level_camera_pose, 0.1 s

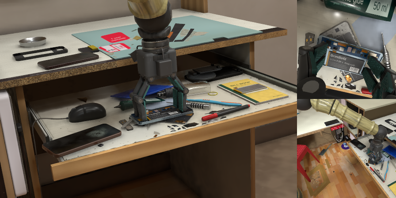R -3 395 1059, 0 100 -1, 92 1 40, 92. Camera 1035, -3 33 94, 100 8 0
R499599515500600499592501540092

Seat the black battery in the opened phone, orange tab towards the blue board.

R499598515
